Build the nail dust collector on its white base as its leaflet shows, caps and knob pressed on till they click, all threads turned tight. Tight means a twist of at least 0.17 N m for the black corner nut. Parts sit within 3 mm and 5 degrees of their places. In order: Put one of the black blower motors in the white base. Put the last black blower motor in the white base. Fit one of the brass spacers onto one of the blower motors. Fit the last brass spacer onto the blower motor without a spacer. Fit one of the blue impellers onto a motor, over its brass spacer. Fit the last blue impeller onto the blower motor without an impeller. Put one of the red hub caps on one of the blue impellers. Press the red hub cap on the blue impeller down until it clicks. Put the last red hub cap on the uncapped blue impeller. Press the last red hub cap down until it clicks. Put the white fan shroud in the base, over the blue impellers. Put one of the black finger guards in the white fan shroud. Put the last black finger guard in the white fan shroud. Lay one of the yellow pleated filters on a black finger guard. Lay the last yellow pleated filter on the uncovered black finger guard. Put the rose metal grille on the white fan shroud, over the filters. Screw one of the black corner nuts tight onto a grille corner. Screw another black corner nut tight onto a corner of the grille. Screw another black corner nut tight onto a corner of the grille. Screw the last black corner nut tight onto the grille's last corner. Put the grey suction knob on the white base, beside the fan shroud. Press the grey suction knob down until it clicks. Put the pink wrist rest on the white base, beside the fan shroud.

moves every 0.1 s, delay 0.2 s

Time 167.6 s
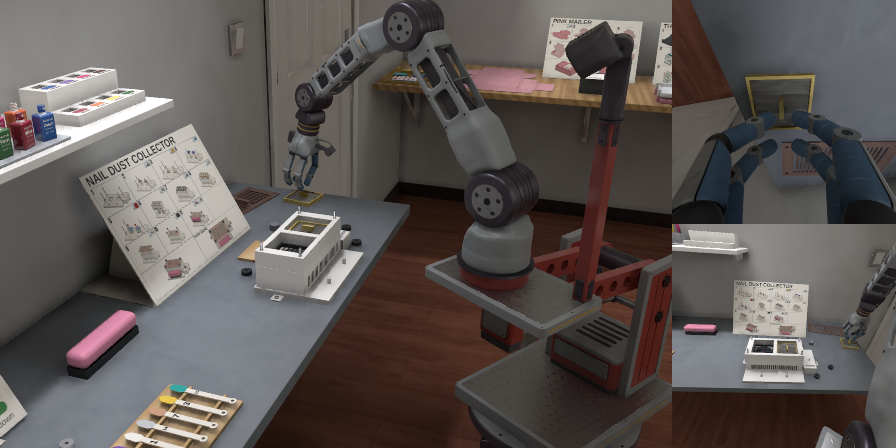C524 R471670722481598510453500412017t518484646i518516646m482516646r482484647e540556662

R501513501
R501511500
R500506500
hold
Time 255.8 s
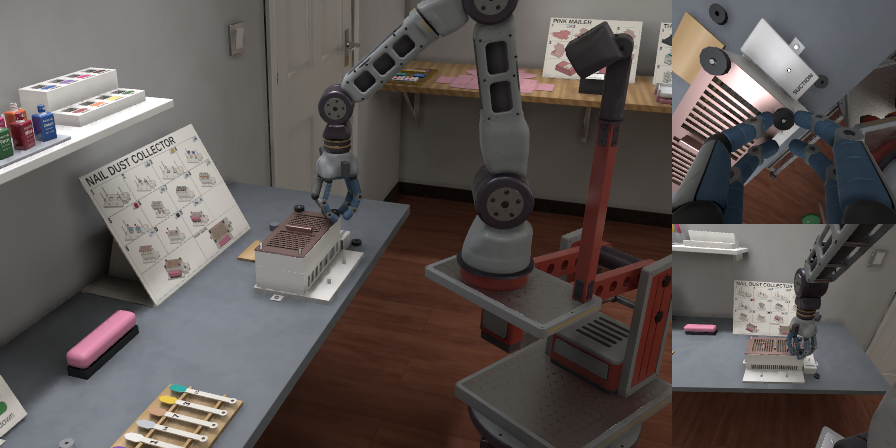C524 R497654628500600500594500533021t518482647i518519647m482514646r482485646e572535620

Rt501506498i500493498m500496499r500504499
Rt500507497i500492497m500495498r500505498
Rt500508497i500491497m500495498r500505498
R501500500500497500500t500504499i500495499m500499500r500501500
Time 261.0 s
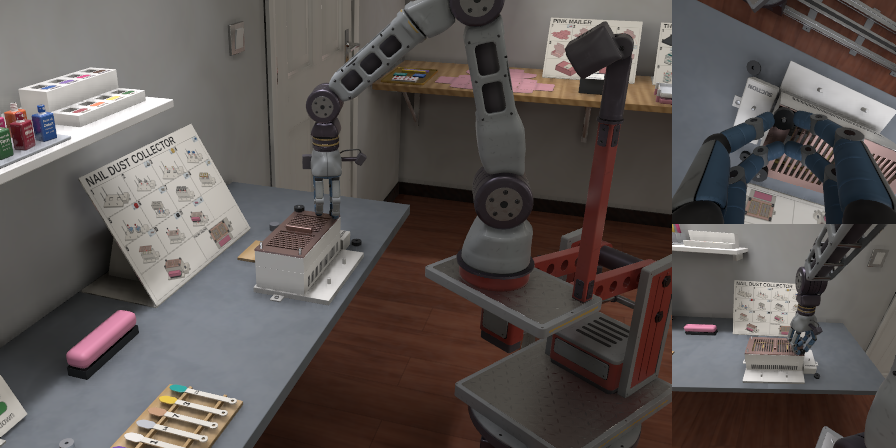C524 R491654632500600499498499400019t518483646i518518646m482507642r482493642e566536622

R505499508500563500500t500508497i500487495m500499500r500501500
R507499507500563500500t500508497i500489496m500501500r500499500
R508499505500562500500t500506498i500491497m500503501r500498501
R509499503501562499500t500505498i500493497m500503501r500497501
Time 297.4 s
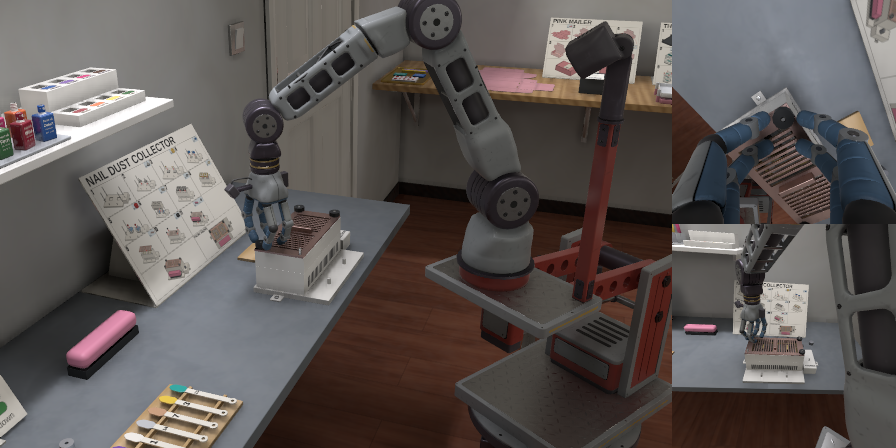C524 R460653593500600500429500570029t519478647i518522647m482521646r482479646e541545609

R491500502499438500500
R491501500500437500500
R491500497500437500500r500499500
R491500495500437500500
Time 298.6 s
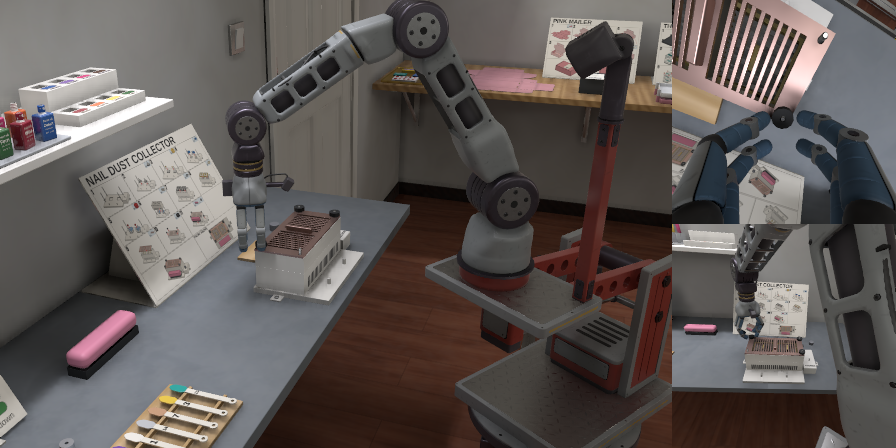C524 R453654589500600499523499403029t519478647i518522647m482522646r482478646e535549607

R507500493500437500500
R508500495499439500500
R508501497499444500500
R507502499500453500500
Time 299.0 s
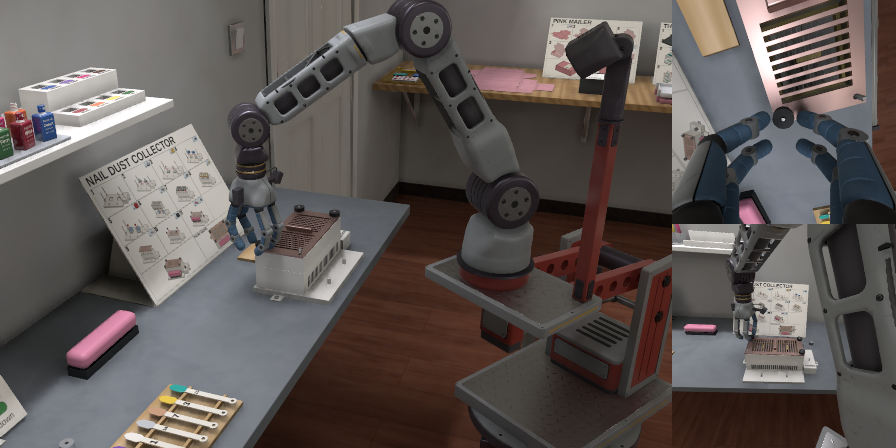C524 R455653586500600500589500454029t519478647i518522647m482522646r482478646e536548606

R504502500500471500500
hold
hold
hold
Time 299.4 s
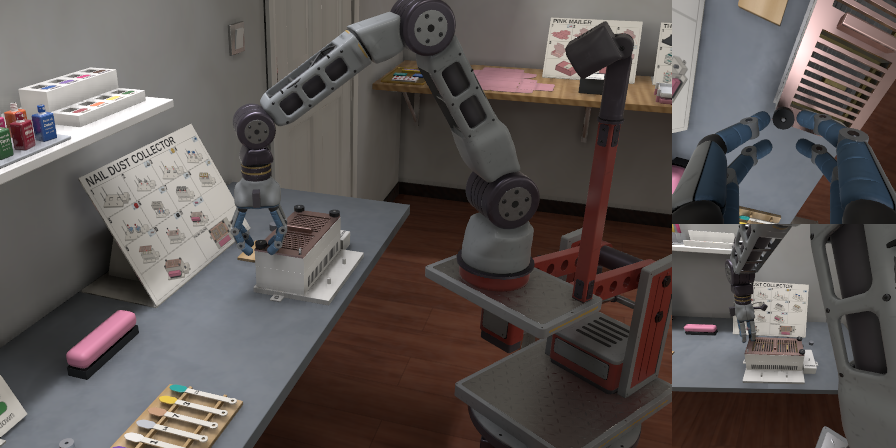C524 R457654585501600500600499507029t519478647i518522647m482522646r482478646e538547606

Rt500504500i500496500m500497500r500503500
R500500500500503500500t500505500i500495500m500496500r500504500
R499500500500508500500t500505500m500496500r500504500
R497500500500516500500t500505498i500493497m500494498r500506498
R495500500500530500500t500515493i500478490m500480491r500520491
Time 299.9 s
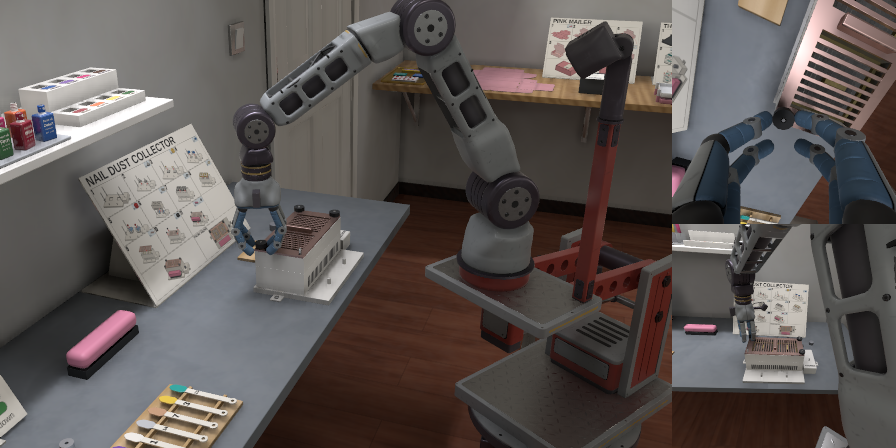C524 R457654585501600500600499504023t519481647i518519647m482519646r482480646e538547606

R494500501500543500500t500523488i500467482m500470484r500530484
R492500503501553500500t500521490i500469485m500478489r500522489
R492500505501559500500t500520491i500471486m500485493r500515493
R493499507501562500500t500519492i500473488m500487494r500512495
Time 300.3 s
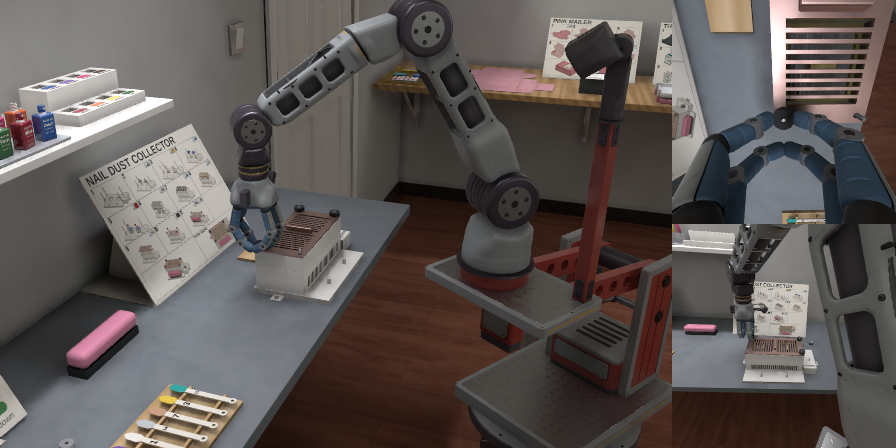C524 R455654586500600499592499460018t519483646i518517645m482505641r482494641e536548606

R495499508500562500500t500517493i500475489m500489495r500511495
R497499509500562500500t500516494i500477490m500491496r500509496
R499499509500562500500t500515495i500479492m500493497r500507497
R501499509501562500500t500513495i500481493m500494498r500506498
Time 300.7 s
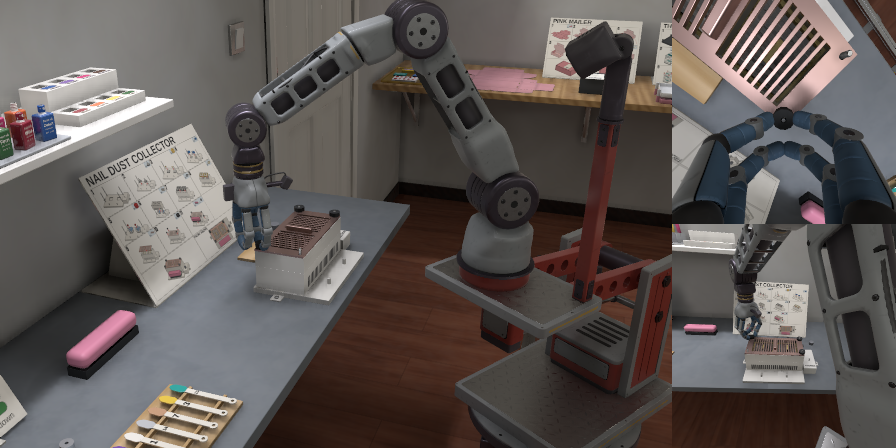C524 R453654588500600500531499405018t518483646i518517646m482505642r482494641e535549606

R503500509501562500500t500512496i500484494m500497499r500503499
R504500508500562500500t501509496i500487495m500499500r500500501
R506500507500562500500t501507497i500490497m500503501r500497501
R508500506500562499500t501505498i500493498m500505502r500495502
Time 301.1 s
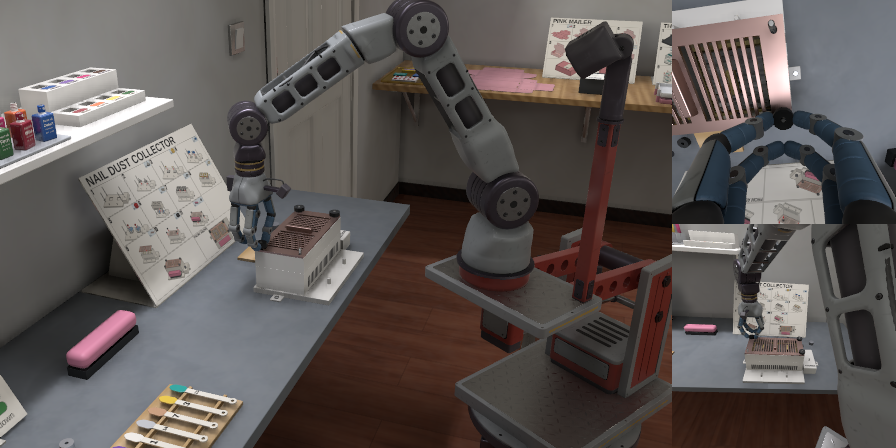C524 R453654592500600500449500414019t518483646i518517646m482506642r482493642e535548608

R509500504500562499500i499495499m500505502r500495502
R509500502500562500500t500506498i499493498m500502501r500498501
R510500500501562500500t500507498i499491497m500499499r500501499
R510500498501563500500i499490497m500498499r500503499
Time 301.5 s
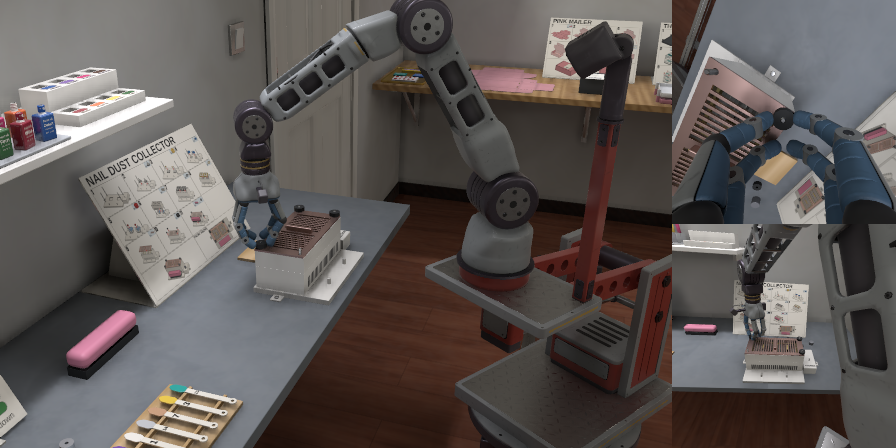C524 R456654594500600500402500482020t519482646i518518647m482511644r482488645e537547609

R509500496500563500500t500508498i499489496m500497499
R508500495500562500500m500498500
R506500493500562499500t500506498i499490497m500500501r500499500
R505500492500562499500t500505498i499493498m500503501r500497501
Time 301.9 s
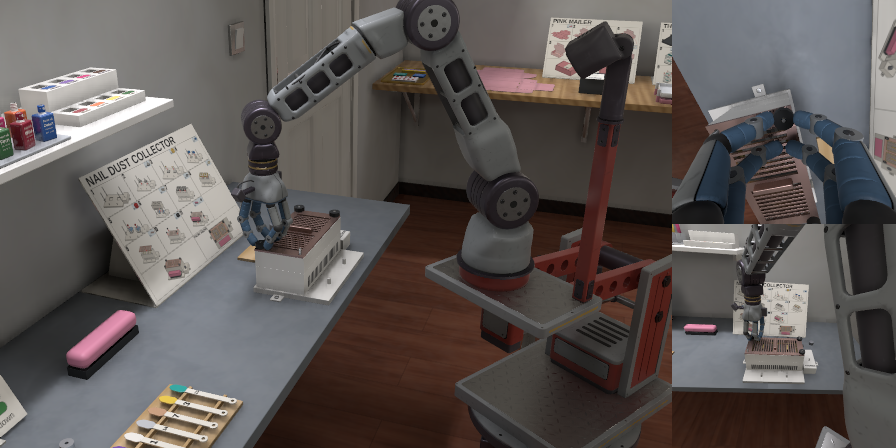C524 R460654593500600500422500563019t518483647i518518647m482508643r482491644e540545609

R503500491500562500500t500504499i499494499m500505502r500496502
R501500491501562500500t500503499i499495499m500505501r500495502
R499500490501562500500i499496499m500504501
R497500491500562500500t500503499i499497499m500503501r500497501
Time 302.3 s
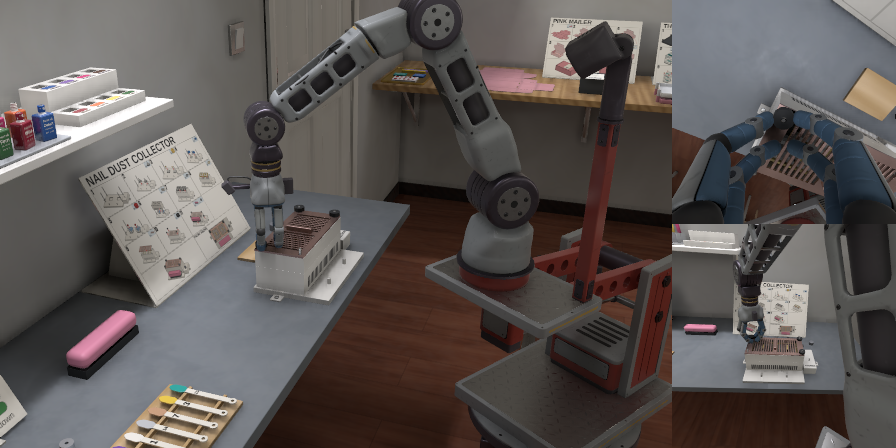C524 R461654590500600500496500600020t518482647i518518647m482511645r482488645e541545608

R495500492500561500500t500502499i499497499r500498500
R494500494500556500500t500503499i499496499
R494500495500548500500i499496499
R496500498500530500500t500505499i499493498m500497499r500503499
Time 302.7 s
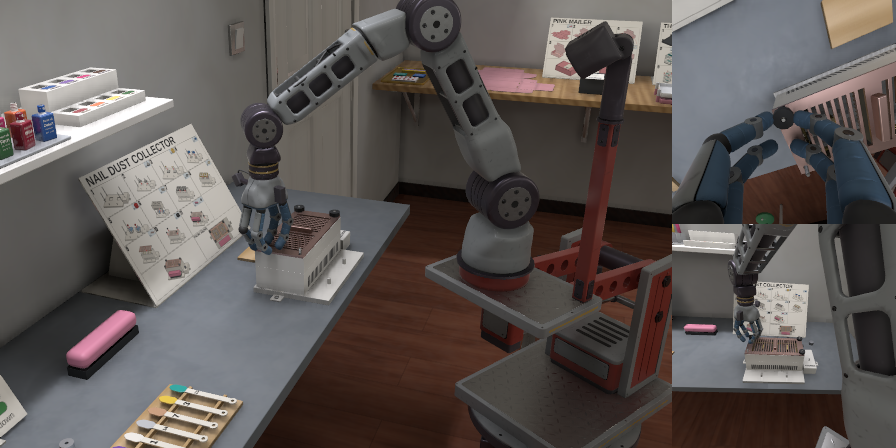C524 R460654586500600500572500570020t518482647i518518647m482515646r482485646e540546607

Rt500506498i499491497m500495498r500505499
Ri499491497
R500500500i499493498m500499500r500501500
Rt501504499i499495499m500502501r500498501
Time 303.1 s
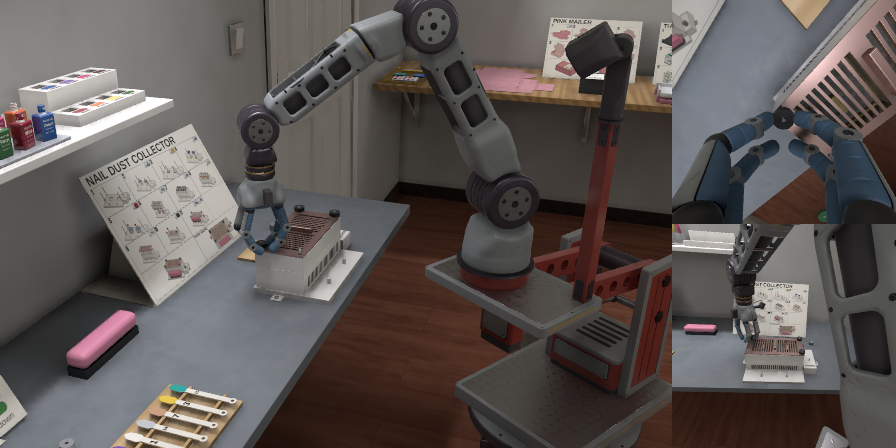C524 R459654586500600500591500541019t518483647i518518647m482512645r482487645e539546606

R500500500500497500500t500502499i499497499m500501500r500499500
R501500501500491500500t499500500i500499500m500499500r500501500
R503499502500479500500t500499500i500500499m500500499r500500499
R505498503500465500500t500499500i500501500r500499500
R506498505500452500500t500499500m500502500r500498500
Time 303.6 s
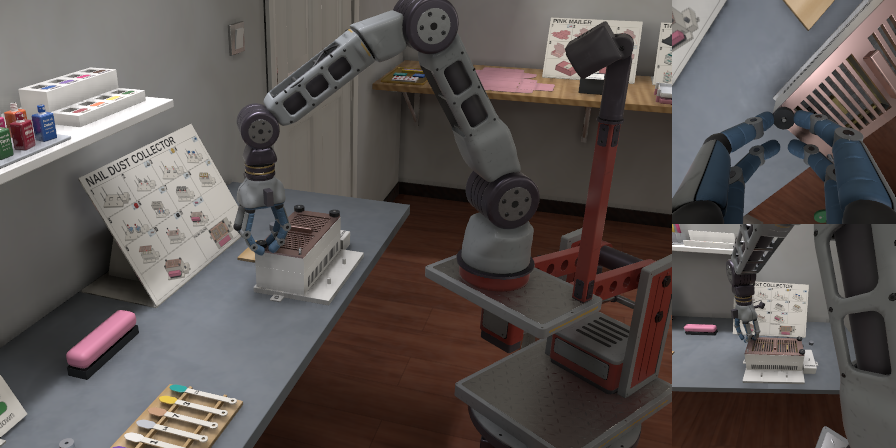C524 R459654586500600500589500545021t518482647i518519647m482512645r482487645e539546606

R505499507500443500500t500499500i500501500r500498500
R504500509499439500500t500496499i500504499m500505500r500496500
R502500509499438500500i500503499r500496500
R500500509499438500500t500498500i500502500m500506501r500494501
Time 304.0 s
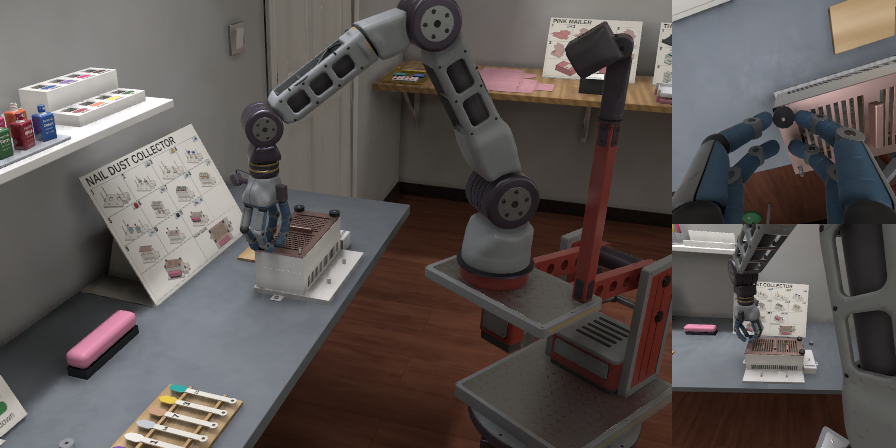C524 R461654588500600500548500588024t518480647i518520647m482513644r482486645e541545607

R498500509500437500500m500505502
R496500509500437500500t500501500m500505502r500496501
R494500508500437501500
R493500506499438500500r500498501
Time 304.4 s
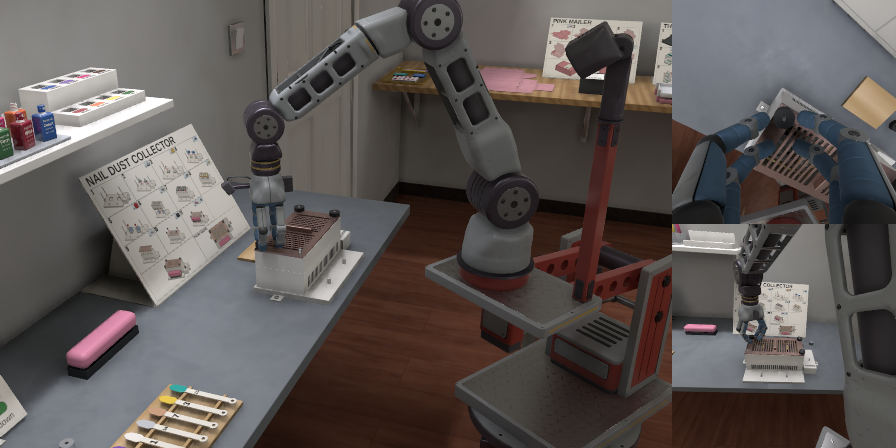C524 R461654591501600500465501594030t518477647i518523647m482519645r482481645e541545609

R492500505499438500500
R491500503500438500500
R490500501500437501500
R490501498500437500500
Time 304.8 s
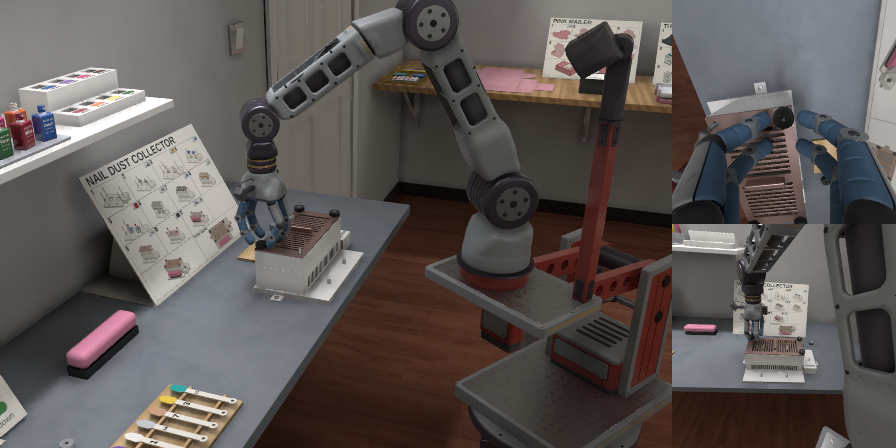C524 R459653594500600499406501535029t518478646i518523647m482521646r482478646e540546609

R491501497500437500500
R492500495500438500500
R493499493499438500500
R495500491499438500500
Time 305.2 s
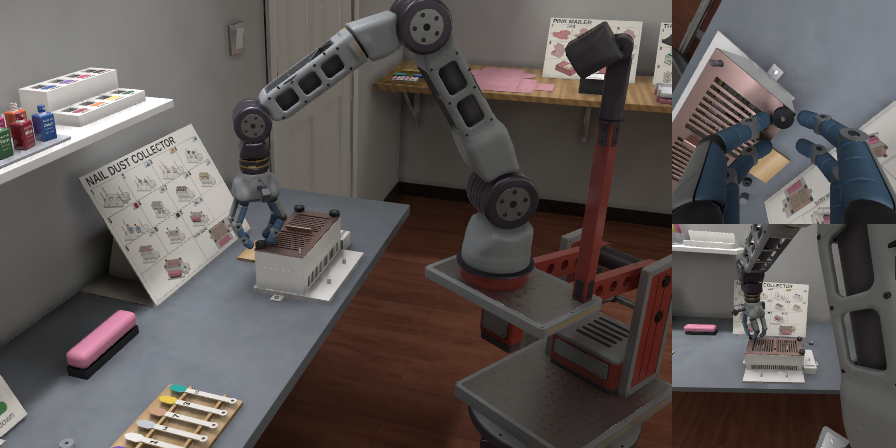C524 R455654594500600500413500451029t518478646i518523647m482522646r482478647e537547609

R497501491499437500500
R499500491500437501500
R501500491500437500500
R503500491500438500500
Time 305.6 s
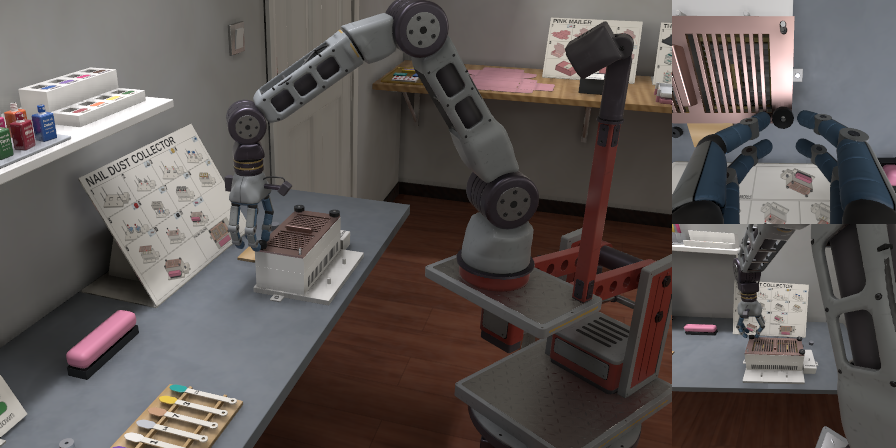C524 R453654591500600499480500402029t518478646i518523647m482522646r482478647e535549608

R504501491500438500500
R507500492499438500500
R508499494499437500500
R508500497499441500500
